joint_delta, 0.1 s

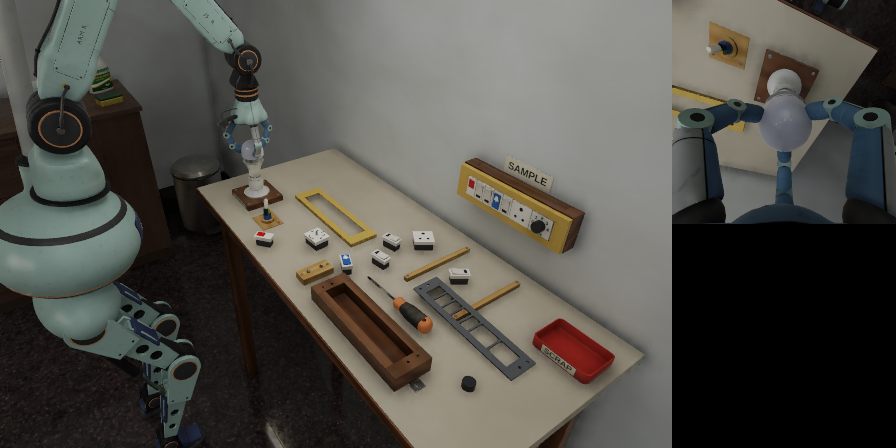R joints 4 16 119 1 37 -85, 399 -29 947, 0 0 -100, 17 98 0, 49, tips 0 -32 135, 30 16 136, -28 17 135. Torso joints 279. Base. Camera -70 -1150 1529, 45 69 -57, 83 -55 0

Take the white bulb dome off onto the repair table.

R500484494500523500485t500521489i470485482m527484482 B500500500
